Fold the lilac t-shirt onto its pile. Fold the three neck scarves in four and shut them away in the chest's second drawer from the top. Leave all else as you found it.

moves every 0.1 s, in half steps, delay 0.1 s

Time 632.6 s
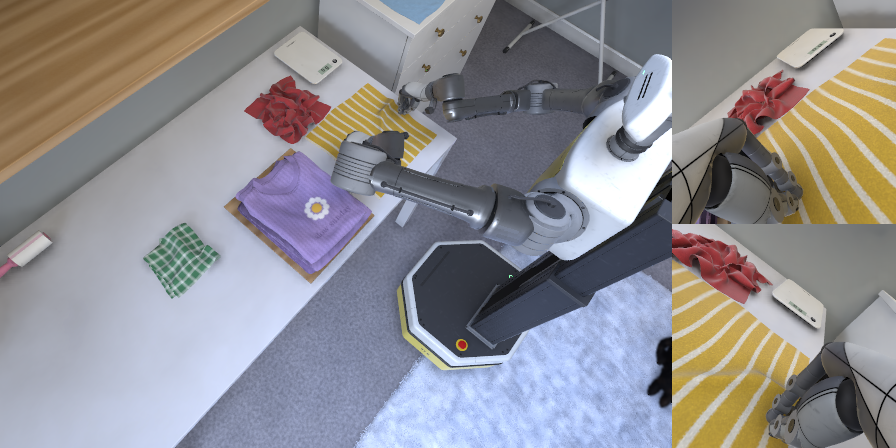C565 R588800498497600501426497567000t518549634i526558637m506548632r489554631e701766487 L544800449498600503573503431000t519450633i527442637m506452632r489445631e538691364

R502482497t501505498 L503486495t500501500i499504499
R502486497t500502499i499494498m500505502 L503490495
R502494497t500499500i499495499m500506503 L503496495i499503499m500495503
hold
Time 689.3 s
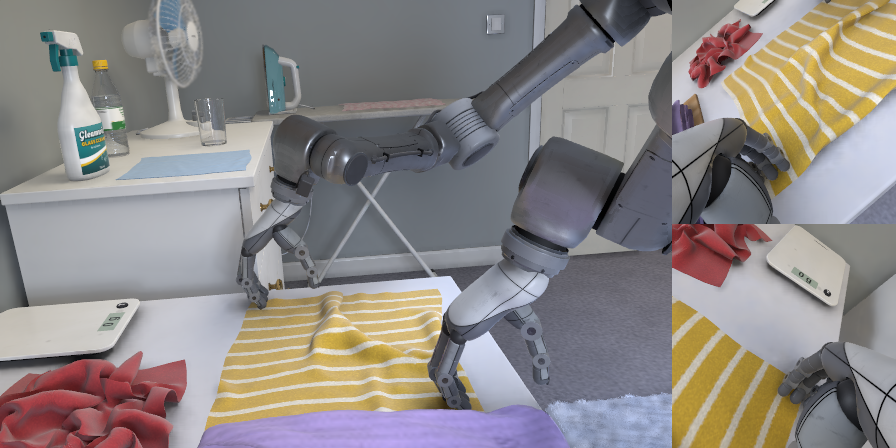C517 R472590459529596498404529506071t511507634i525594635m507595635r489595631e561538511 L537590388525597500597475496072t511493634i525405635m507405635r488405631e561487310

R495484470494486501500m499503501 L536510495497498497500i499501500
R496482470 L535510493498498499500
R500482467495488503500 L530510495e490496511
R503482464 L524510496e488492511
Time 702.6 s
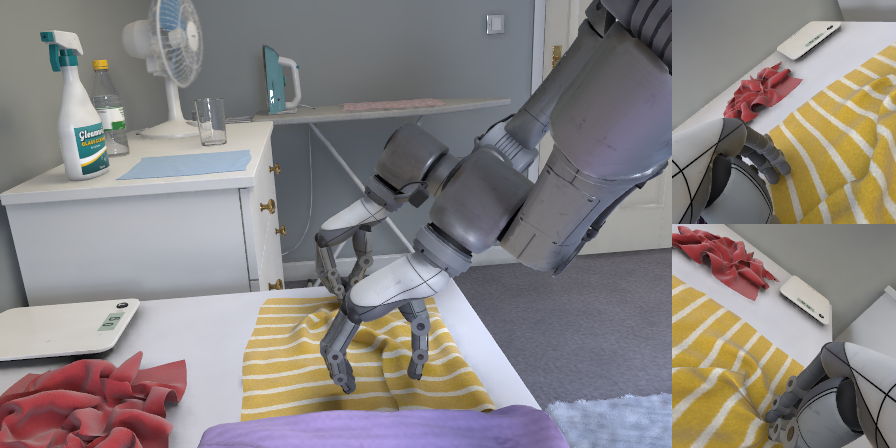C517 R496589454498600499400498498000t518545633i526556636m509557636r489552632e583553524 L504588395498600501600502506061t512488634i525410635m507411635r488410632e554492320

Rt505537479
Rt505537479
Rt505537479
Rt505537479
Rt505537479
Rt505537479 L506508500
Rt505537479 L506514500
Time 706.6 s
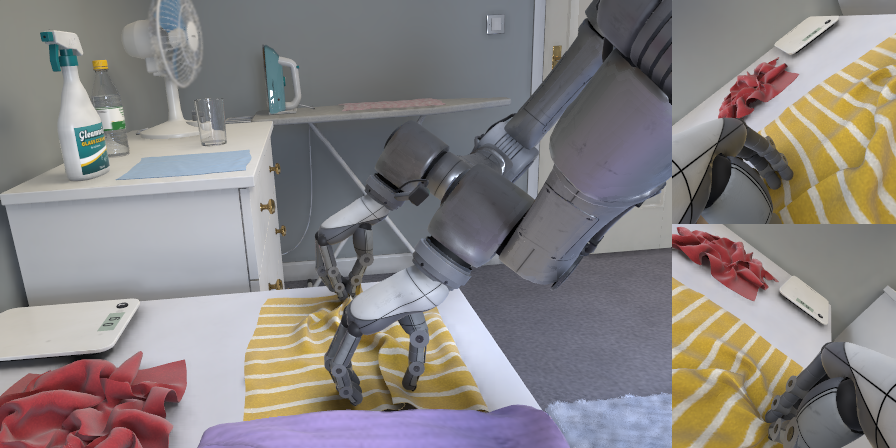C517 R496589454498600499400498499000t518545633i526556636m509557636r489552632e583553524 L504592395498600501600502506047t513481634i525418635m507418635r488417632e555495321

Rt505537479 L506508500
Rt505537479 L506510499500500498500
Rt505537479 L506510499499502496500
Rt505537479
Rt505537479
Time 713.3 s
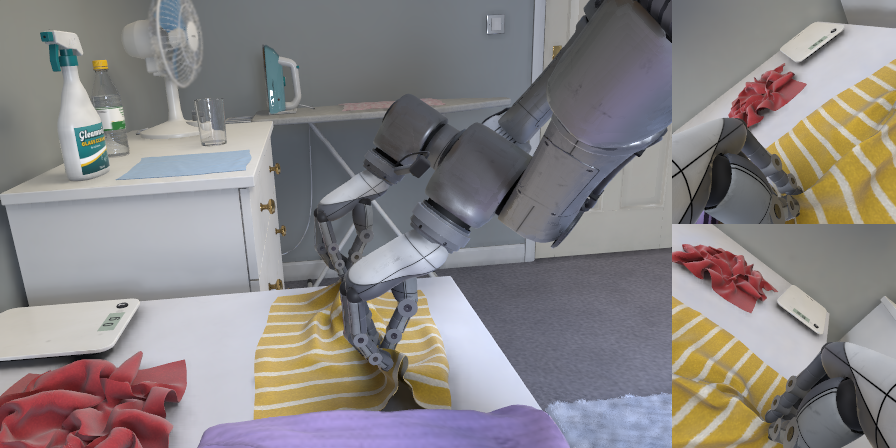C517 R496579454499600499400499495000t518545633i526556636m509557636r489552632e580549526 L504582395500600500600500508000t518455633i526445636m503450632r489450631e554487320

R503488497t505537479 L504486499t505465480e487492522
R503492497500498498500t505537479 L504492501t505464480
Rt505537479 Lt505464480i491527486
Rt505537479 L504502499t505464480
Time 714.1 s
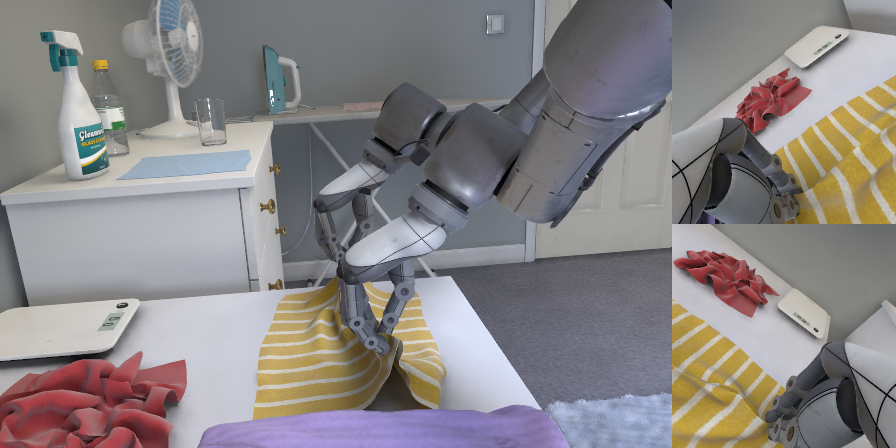C517 R497576454500600499400500493000t518545633i526556636m509557636r489552632e579548526 L504577395500600500600500509000t518455633i527445636m506449634r489449631e554484320

R502506500500500502500t505537479 L502508501t505464480
R498510500501500504500t505537479 L498512500499500502500t505464480
R496514499501500506500t505537479 L494516500499500504500t505464480
R494516500500500506500t505537479 L491518498498502507500t505464480
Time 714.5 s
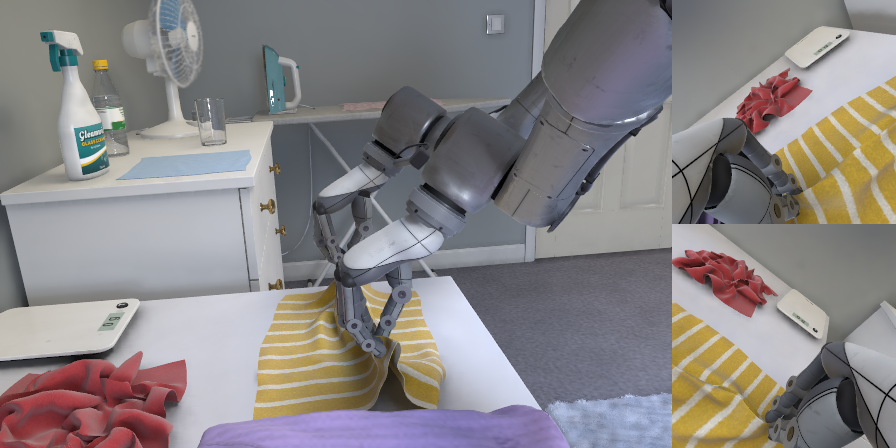C517 R495577454498600499400498493000t518545633i526556636m509557636r489552632e580549526 L502579395498600500600502509000t518455633i527445636m507449634r489449631e554485320

R492520500500500506500t505537479 L487520499498502507500t505464480
R492520502500500508500t505537479 L488522501498500507500t505464480
R492520500500498508500t505537479 L488522501500500508500t505464480
R492520500500498508500t505537479 L487522499500502508500t505464480
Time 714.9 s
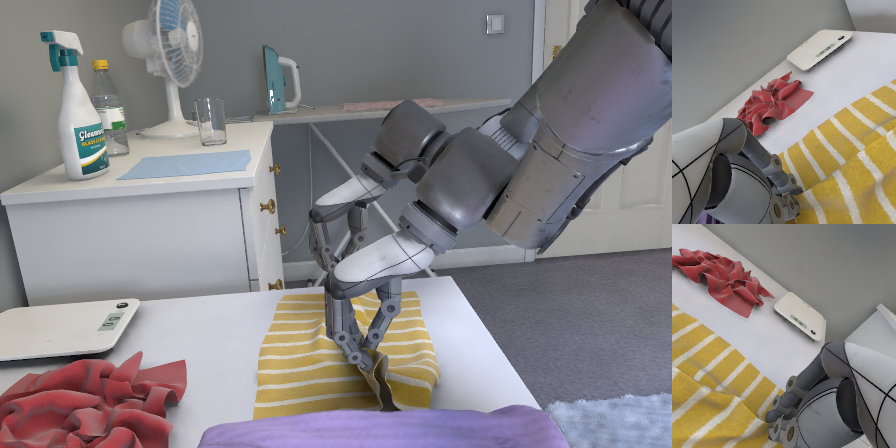C517 R493581455493600499400493493000t518545633i526556636m509557636r489552632e581550526 L499582395493600499599507508000t518455633i527445636m507449634r489449631e554488321

R490520501500500508500t505537479 L487520497498502509500t505463479
R489520499500502508500t505537479 L487522499498502507500t505463479e489528530
R489518499500502508500t505537479 L485522500498502509500t505463479e489526530
R491518498500502508500t505537479 L486518502498504509500t505463479
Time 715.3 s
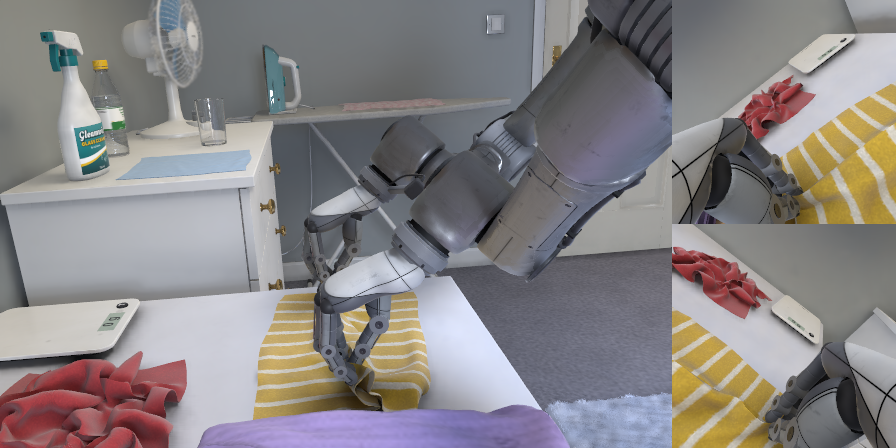C517 R490584455488599499401488494000t518545633i526556636m509557636r489552632e583552525 L494586395487599499599513507000t518455633i527445636m507449634r489449631e554493322

R491520498500502508500t505537479 L487518499498504509500t505463479
R489518499499502511500t505537479 L487520497500502508500t505463479
R491516498500502508500t505537479e472496472 L489518499500502506500t505463479
R494512500500502506500t505537479 L492514500500502506500t505463480
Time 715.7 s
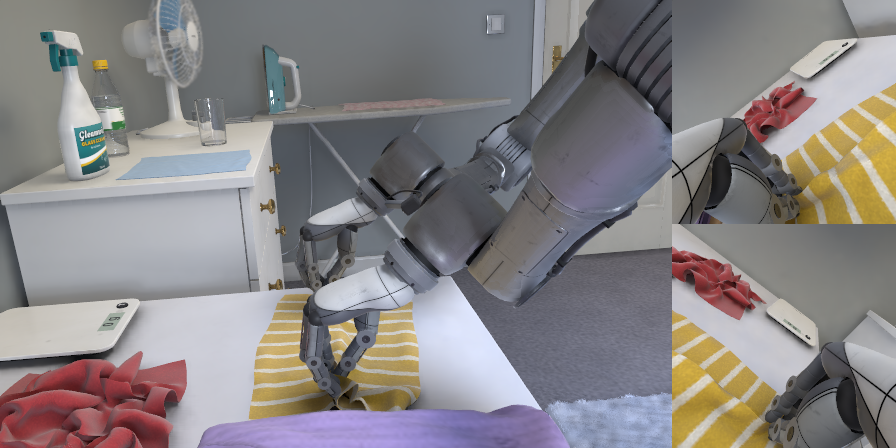C517 R486588455481598498402481496000t518545633i526556636m509557636r489552632e585554524 L490590394481598499598519505000t518455633i527445636m507449634r489449631e554497323

R498506499t505537479 L496510501t505463480
Rt505537479 Lt505463479
Rt505537479 Lt505463479
Rt505537479 Lt505463479
Rt505537479 Lt505463479
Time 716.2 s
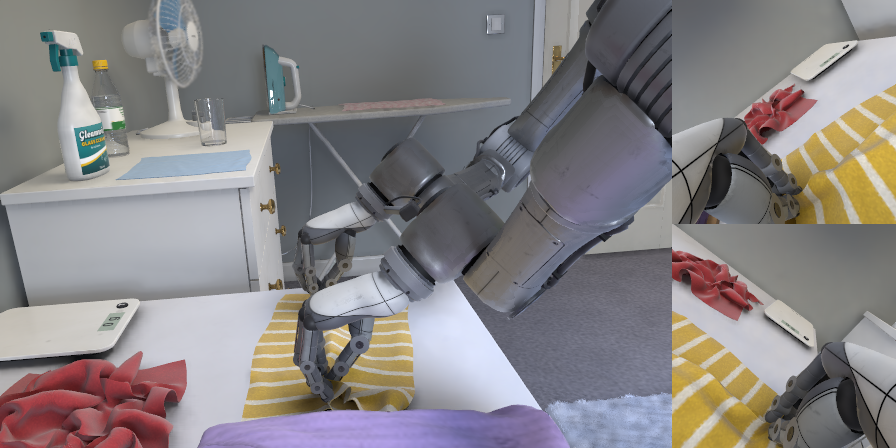C517 R485589455479598498402479497000t518545633i526556636m509557636r489552632e585554524 L488591394479598499598521504000t518455633i527445636m507449634r489449631e554499323

Rt505537479 Lt504466481i492524488m499510495r500499500
Rt505537479 L504502501t501481491i496509496m500499498r500491501
Rt505537479 L502500500t498505499i498492499m500487500r500485501
Rt505537479 L500498500t497517501i499488499m500482501r500483500
Rt505537479 L500498500500500498500t496521502i499483499m500482502
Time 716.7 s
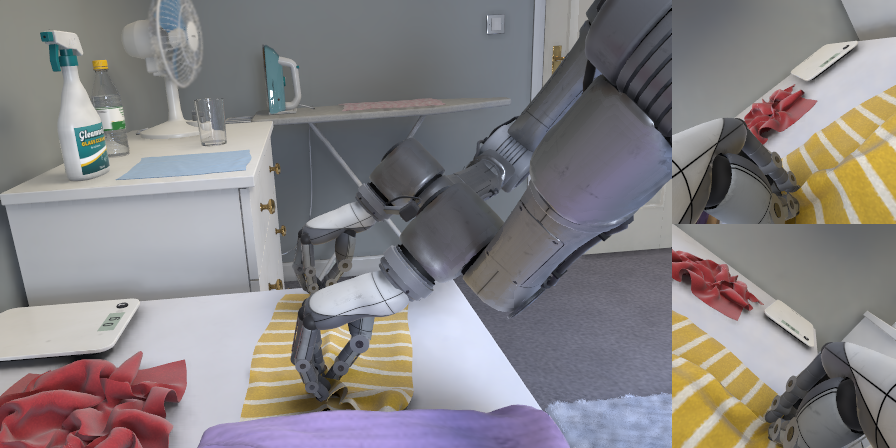C517 R485589455479598498402479497000t518545633i526556636m509557636r489552632e585554524 L488590395479598499598521504000t518454632i526441636m507445633r489441632e554499323

Rt505537479 L500500500m500488501r500491499
Rt505537479 L500498500t499505500i500494500m500495500
Rt505537479 L500498502498502499500
Rt505537479 L500498502t500499500
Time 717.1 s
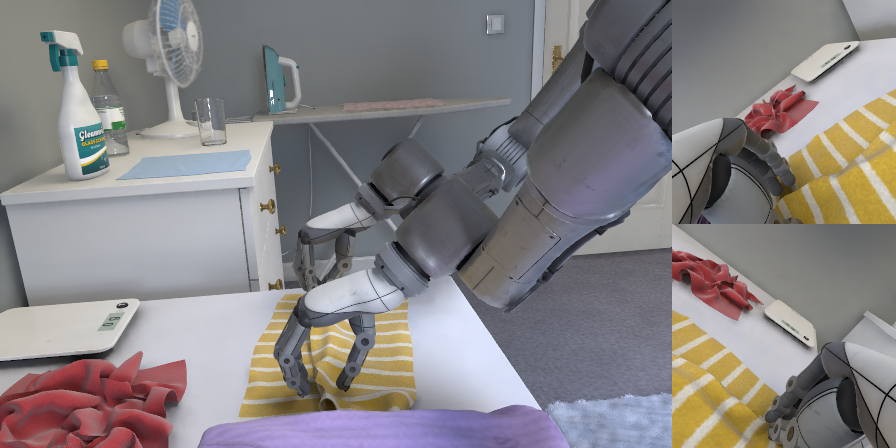C517 R485589455479598498402479497000t518545633i526556636m509557636r489552632e585554524 L487589395480598500598520504032t515474634i525425635m507426635r488427631e554498323

Rt505537479 L498498500500500498500
Rt505537479 L498498500
Rt505537479 L500498500500500498500
Rt505537479 L500500500
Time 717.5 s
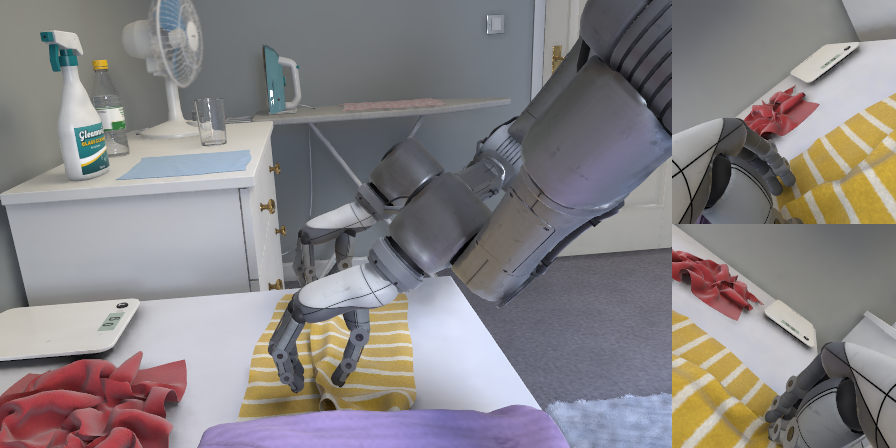C517 R485589455479598498402479497000t518545633i526556636m509557636r489552632e585554524 L486588395481598500598519504031t515473634i525426635m507426635r488426631e554496323

Rt505537479 L502500500500500498500
Rt505537479
Rt505537479
Rt505537479 L504504499498500499500
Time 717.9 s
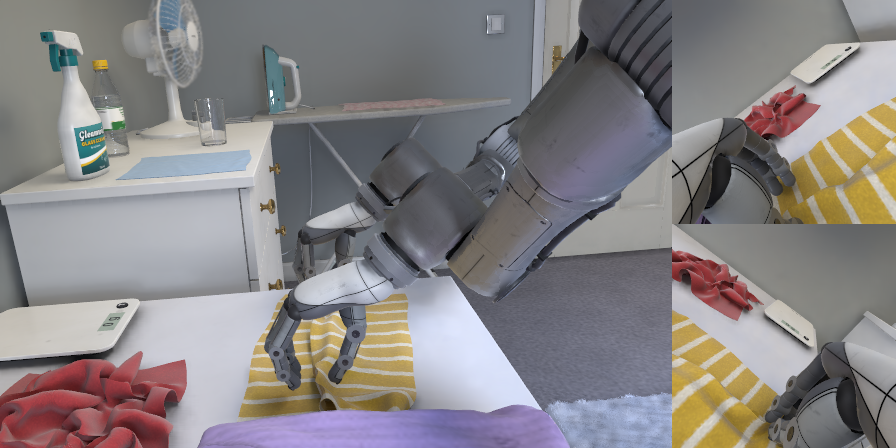C517 R485589455479598498402479497000t518545633i526556636m509557636r489552632e585554524 L485587395482598500598518504031t515473634i525426635m507426635r488426631e553495323

Rt505537479
Rt505537479
Rt505537479
Rt505537479
Rt505537479 L504502501
Rt505537479
Rt505537479
Rt505537479
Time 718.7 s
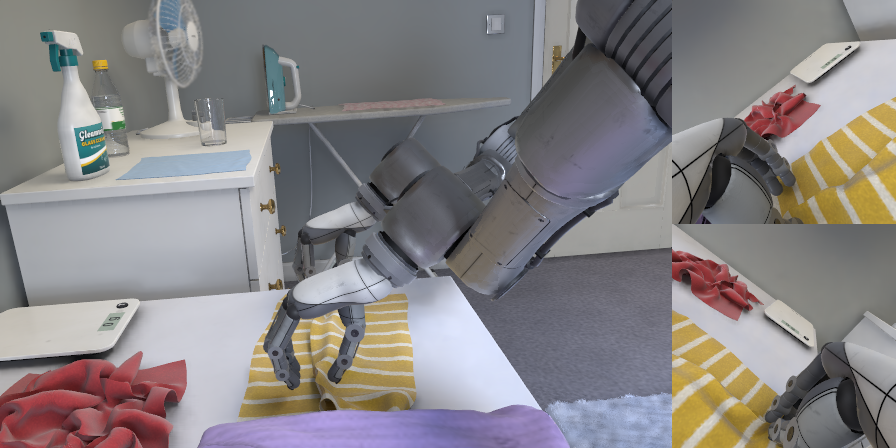C517 R485589455479598498402479497000t518545633i526556636m509557636r489552632e585554524 L485587395483598499598517504031t515473634i525426635m507426635r488426631e553495324

Rt505537479
Rt505537479 Lt500502500i500498500m500498500r500498500
Rt505537479 L508496500499500496500t499505500i500495500m500495500r500494500e487502528
Rt505537479 L512486499500500492500t499508500i500492500m500492500r500491500e486488524
Rt505537479 L516472498500502485500t498510500i500490500m500490500r500490500e483472523
R504504499t505537479 L520464497499502480500t498511500i500489500m500489500r500490500
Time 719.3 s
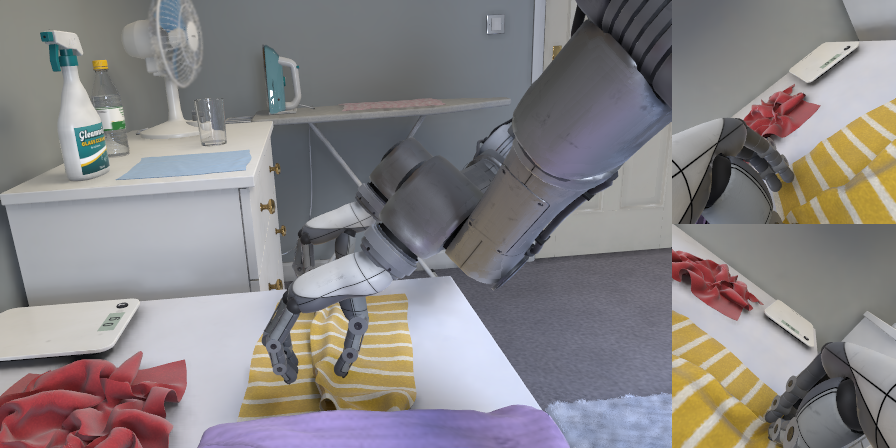C517 R485589455479598498402479497000t518545633i526556636m509557636r489552632e585554524 L486585395487599500599513504044t514479634i525419635m507419635r488418631e553492324

Rt505537479 L526464497498502478500t498511500i500489500m500489500r500490500
Rt505537479 L535474499499502480500t499509500i500491500m500491500r500491500
Rt505537479 L543486497500502484500
Rt505537479 L548496496498502486500e487490522
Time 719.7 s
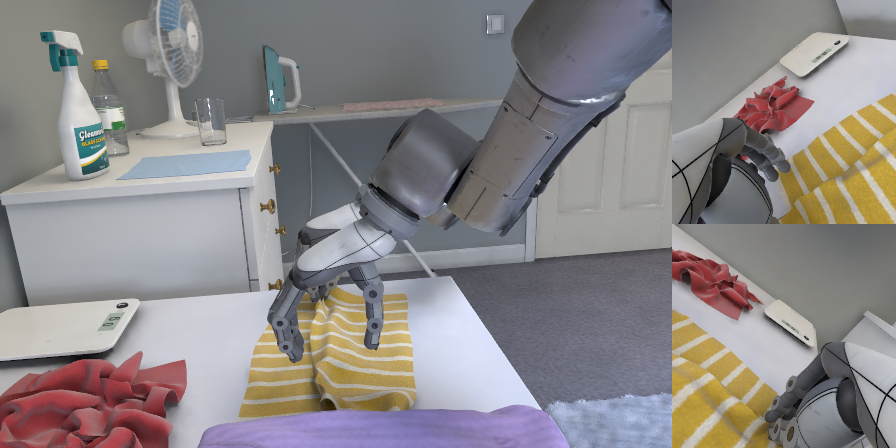C517 R485589455479598498402479497000t518545633i526556636m509557636r489552632e585554524 L492577395501600500600499502070t512492634i525406635m507406635r488406631e552481322

Rt505537479 L550500495497502486500
Rt505537479 L553500497498502486500
Rt505537479 L553500497498502486500
Rt505537479 L552502495498502486500
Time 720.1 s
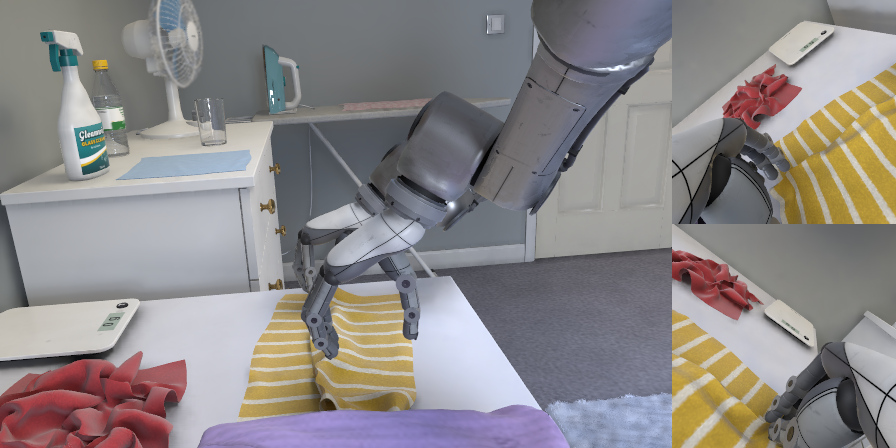C517 R485589455479598498402479497000t518545633i526556636m509557636r489552632e585555524 L503576394510599501599490501072t511493634i525405635m507405635r488405631e553476320

Rt505537479 L553502497497502488500
Rt505537479 L553502497497502488500e488494518
Rt505537479 L553502497498502486500
Rt505537479 L553502497498502486500
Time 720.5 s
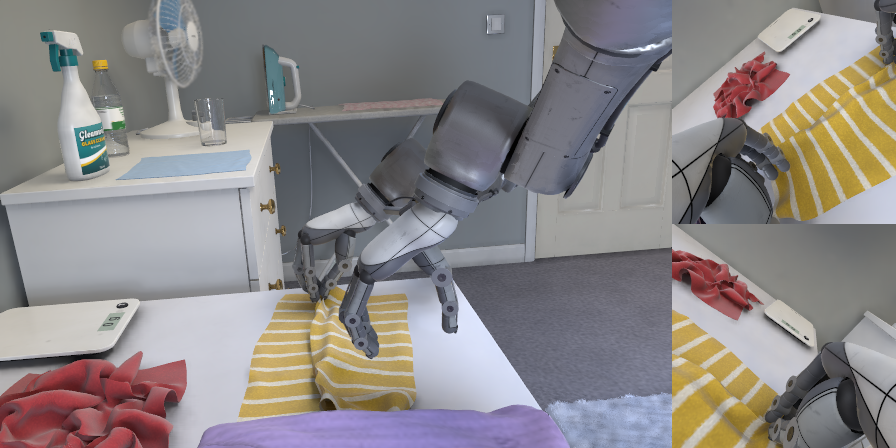C517 R485589455479598498402479497000t518545633i526556636m509557636r489552632e585554524 L514575393518598500598482499072t511493634i525405635m507405635r488405631e555474318

Rt505537479 L545502497498502490500
Rt505537479 L534502497498502492500
Rt505537479 L522504498499500494500
Rt505537479
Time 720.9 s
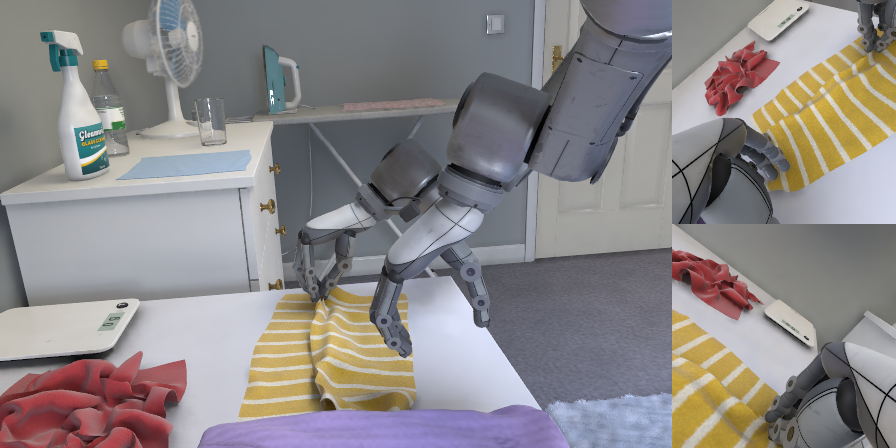C517 R485589455479598498402479497000t518545633i526556636m509557636r489552632e585554524 L522574393525597500597475498072t511493634i525405635m507405635r488405631e556472316

Rt505537479
Rt505537479
Rt505537479
Rt505537479 L506510499
Rt505537479 L504516499
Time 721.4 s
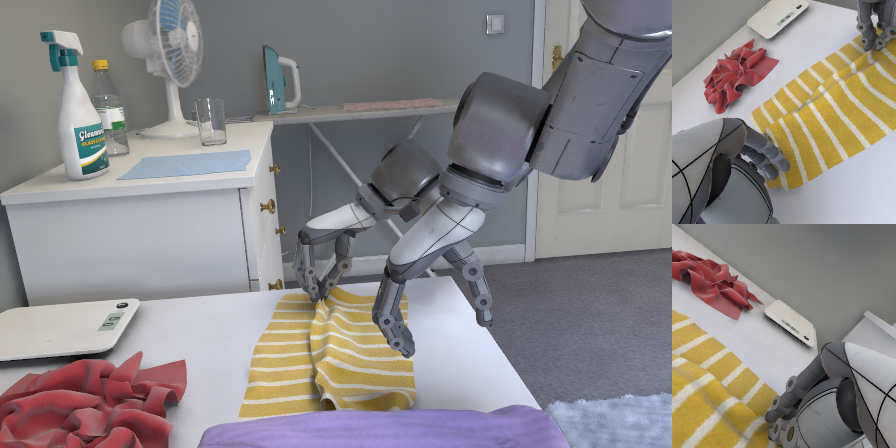C517 R485589455479598498402479497000t518545633i526556636m509557636r489552632e585554524 L522575393525597500597475499072t511493634i525405635m507405635r488405631e556472316

Rt505537479 L500524498498502499500
Rt505537479 L497530497
Rt505537479 L497532495500502500500
Rt505537479 L499532494e487526522
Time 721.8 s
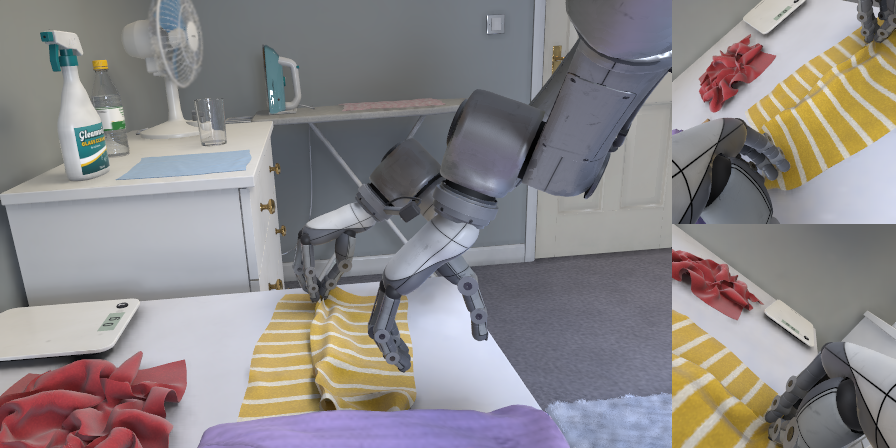C517 R485589455479598498402479497000t518545633i526556636m509557636r489552632e585554524 L520579392526597499596474498072t511493634i525405635m507405635r488405631e555475317

Rt505537479 L499532496e483524529
Rt505537479 L501534498498502500500
Rt505537479 L501534498
Rt505537479 L504532499
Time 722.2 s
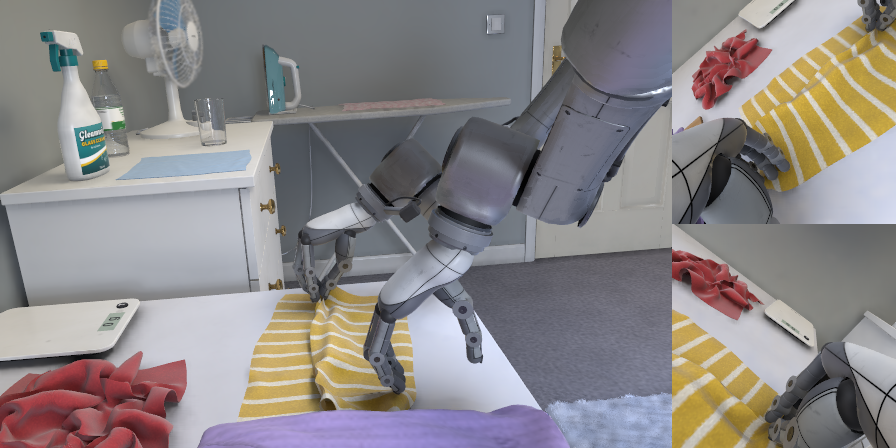C517 R485589455479598498402479497000t518545633i526556636m509557636r489552632e585554524 L519586392526597499597474497072t511493634i525405635m507405635r488405631e555479317

Rt505537479 L506528499
Rt505537479 L508522498
Rt505537479 L508514498
Rt505537479
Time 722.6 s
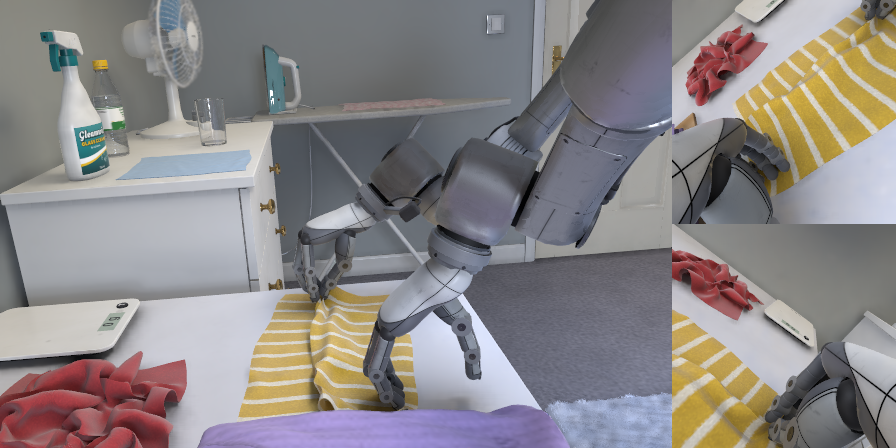C517 R485589455479598498402479497000t518545633i526556636m509557636r489552632e585554524 L519590392525597499597475497072t511493634i525405635m507405635r488405631e555484318

Rt505537479
Rt505537479
Rt505537479
Rt505537479 L512508499
Rt505537479 L518508497
Rt505537479 L524508498
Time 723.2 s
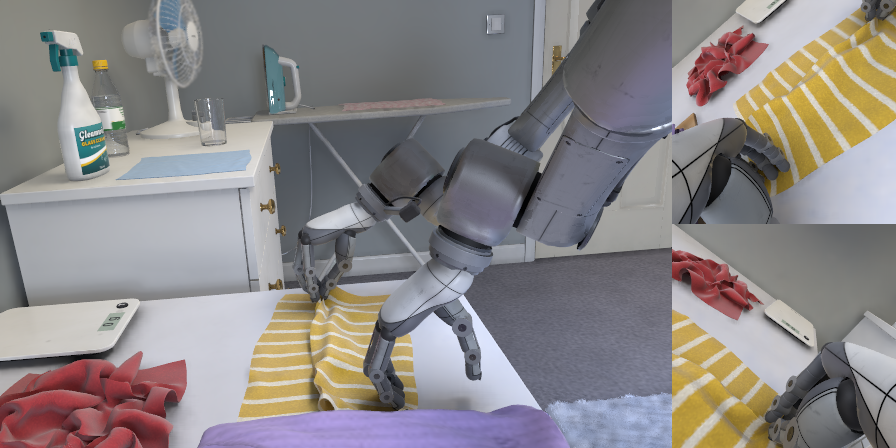C517 R485589455479598498402479497000t518545633i526556636m509557636r489552632e585554524 L519590392525597499597475497072t511493634i525405635m507405635r488405631e555484318

Rt505537479 L530508496i499501500
Rt505537479 L534508495
Rt505537479 L534508495
Rt505537479 L534508497e490504517
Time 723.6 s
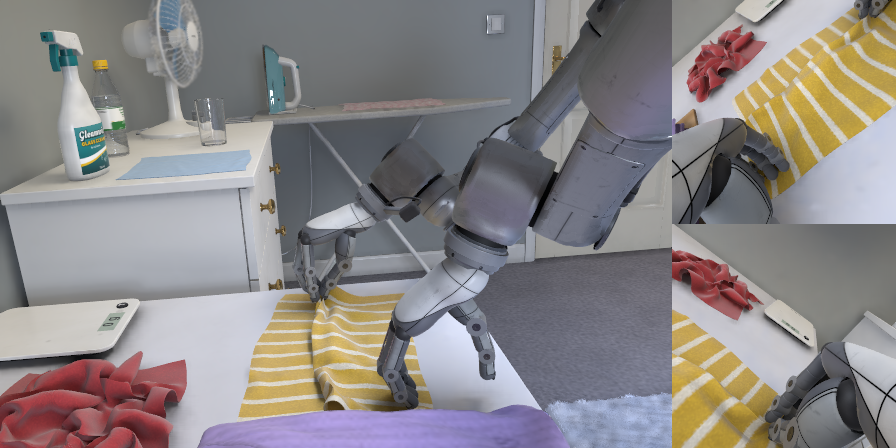C517 R485589455479598498402479497000t518545633i526556636m509557636r489552632e585554524 L523590391525597500597475497072t511493634i524405635m507405635r488405631e556485316

Rt505537479 L534508497e490504517
Rt505537479 L534508497e491506515
Rt505537479 L534508495i501501501e493508512
Rt505537479 L530508496e493508512
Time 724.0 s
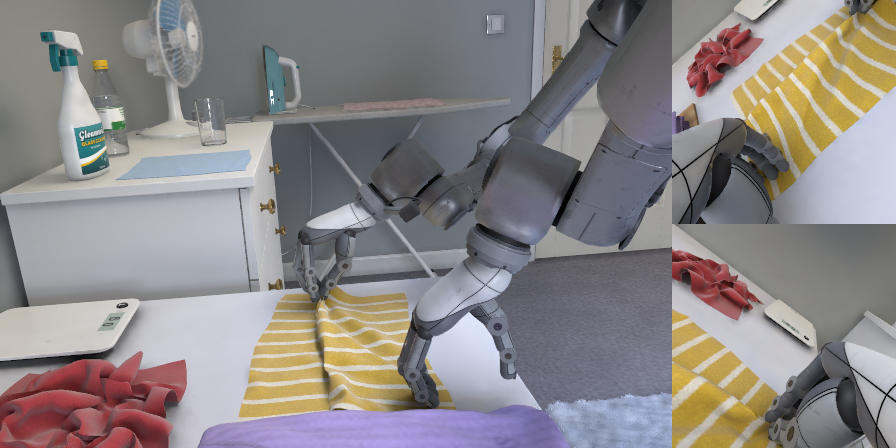C517 R485589455479598498402479497000t518545633i526556636m509557636r489552632e585554524 L530590391525597499597475497072t511493634i524405635m507405635r488405631e557487314

Rt505537479 L526508497e490506517
Rt505537479 Li500502500e488500518
Rt505537479
Rt505537479
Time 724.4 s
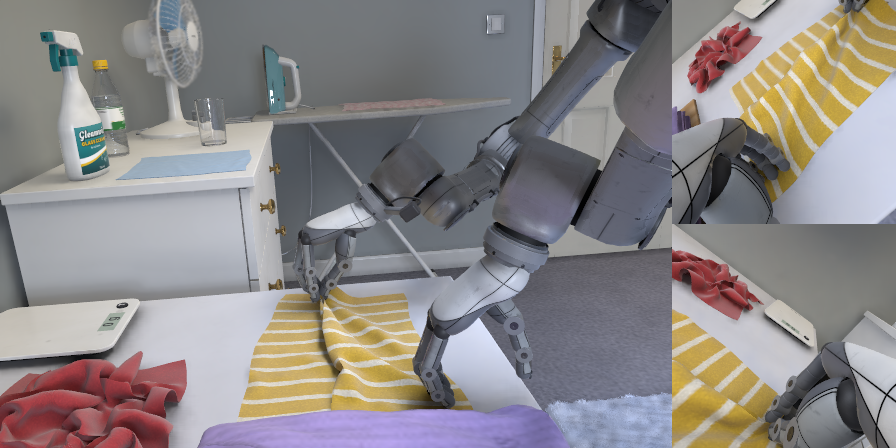C517 R485589455479598498402479497000t518545633i526556636m509557636r489552632e585554524 L533590391524597500597476497072t511493634i525404636m507405635r488405631e558487314

Rt505537479
Rt505537479 L510508499
R506502499t505537479 L512508499
R510502498t505537479 L516508500
R514502498t505537479 L523508500
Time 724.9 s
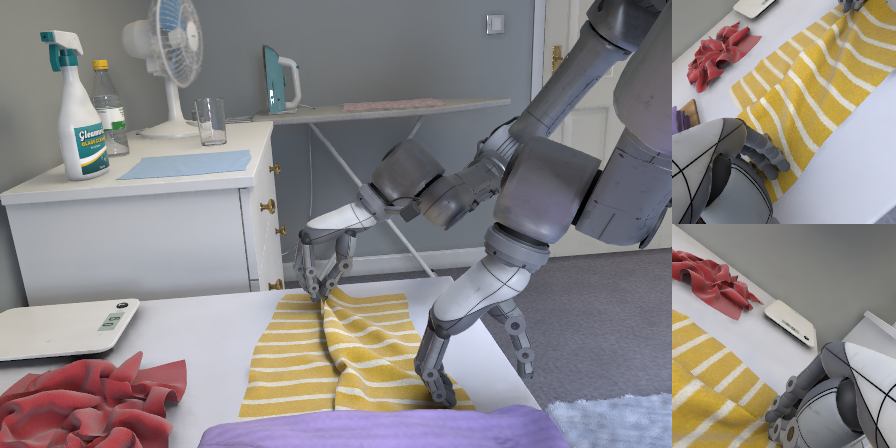C517 R486589455479598498402479497000t518545633i526556636m509557636r489552632e585554524 L533590391525597500597475497072t511493634i525405636m507405635r488405631e558487314

R518502497t505537479 L527508499
R520502497t505537479 L527508501i499501500
R519502495t505537479 L527508501
R517502496t505537479 L525508502
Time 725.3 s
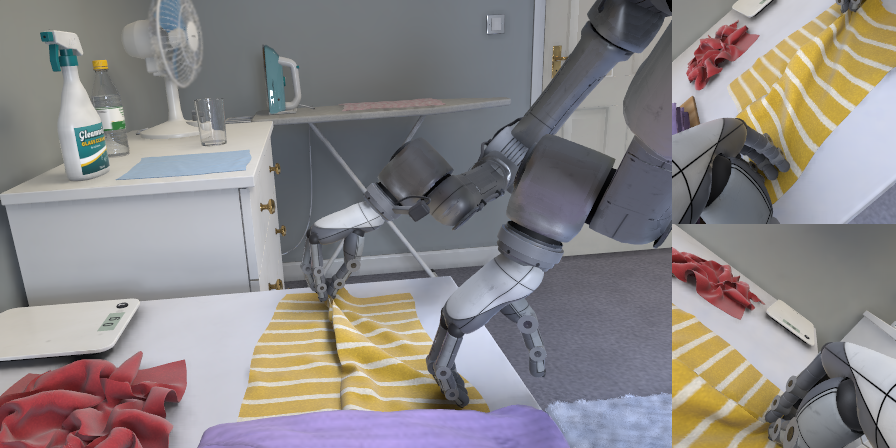C517 R489589454479598498402479497000t518545633i526556636m509557636r489552632e587555524 L537590391525597500597475497072t511493634i525405636m507405635r488405631e558489314

R514502497t505537479 L521508501
Rt505537479 L516508498
Rt505537479
Rt505537479
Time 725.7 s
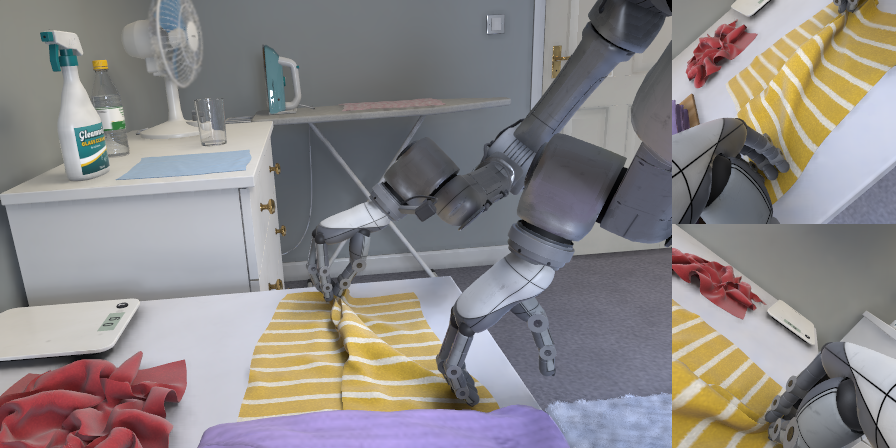C517 R491589454479598498402479497000t518545633i526556636m509557636r489552632e588556524 L539590392525597500597475497072t511493634i524406636m507405635r488405631e559490313

Rt505537479 L508508500i501501499
Rt505537479
Rt505537479 L506500499
Rt505537479 L506490499
Rt505537479 L502476501i500499501e485466514
Rt505537479 L500466500e485458514
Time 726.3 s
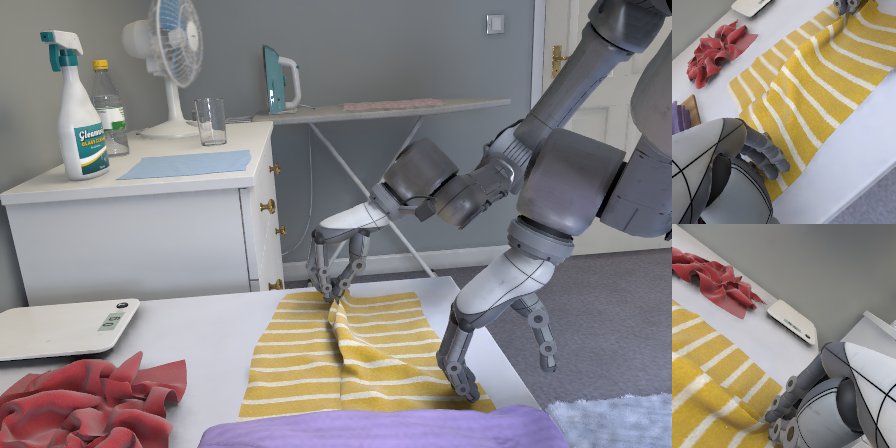C517 R490589454479598498402479497000t518545633i526556636m509557636r489552632e588556524 L539588391525597499597475497072t511493634i525406635m507405635r488405631e559489313

Rt505537479 L494466501498500500500e487462514
Rt505537479 L486474502499498502500e487472516
Rt505537479 L476482504499498504500e486478518
Rt505537479 L470490504500498506500
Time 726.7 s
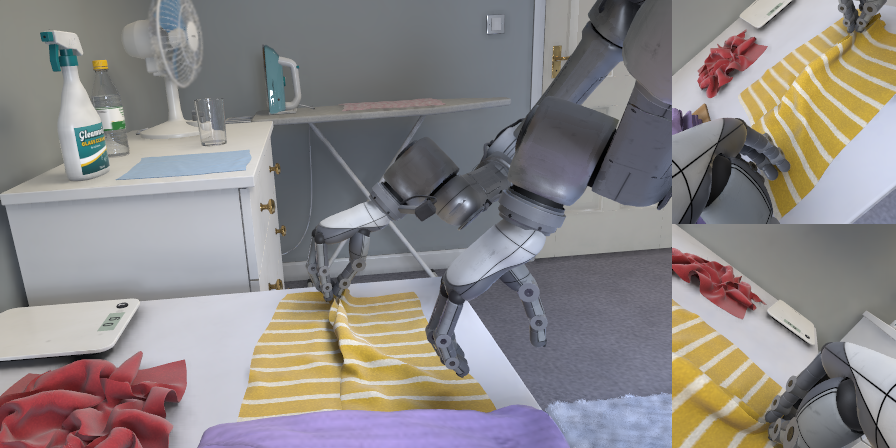C517 R490589454479598498402479497000t518545633i526556636m509557636r489552632e588556524 L536580392524597500597476498072t511493634i525405636m507405635r488405631e558481313

R504502499t505537479 L464492505498498509500
Rt505537479 L464494505498498509500
Rt505537479 L466494505498496507500
Rt505537479 L466492505500496506500
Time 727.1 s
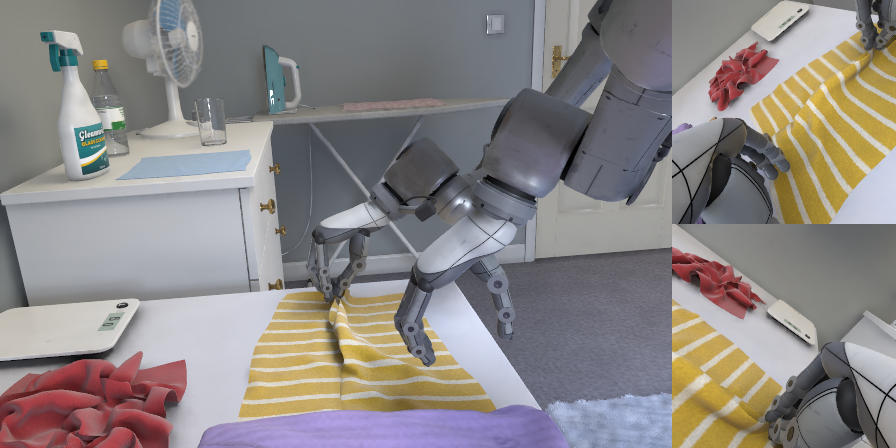C517 R491589454479598498402479497000t518545633i526556636m509557636r489552632e588556524 L526578393518598500598482500072t511493634i525405636m507405635r488405631e557479314

Rt505537479 L472494505500498506500e484498525
Rt505537479 L480498503500498506500e484500525
Rt505537479e467486477 L492500500
Rt505537479
